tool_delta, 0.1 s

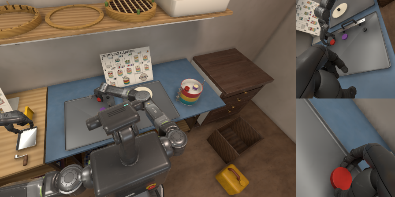R -343 966 758, 0 100 0, -68 0 74, 40, tips 15 18 124, 24 73 126, 6 73 126, -10 43 56, -22 42 51. L -582 714 351, 0 100 0, -75 0 -66, 18, tips 15 -23 124, 15 -70 125, 6 -44 74, -10 -40 66, -22 -40 59. Base. Camera 985, 4 78 63, 100 -5 0

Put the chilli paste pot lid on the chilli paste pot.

R495496464500500500485t501514498i499493499m500492498r500500500l500500500 L500500500500500500499t500501501i500500500m500501499r500500500l500500499 B500500500
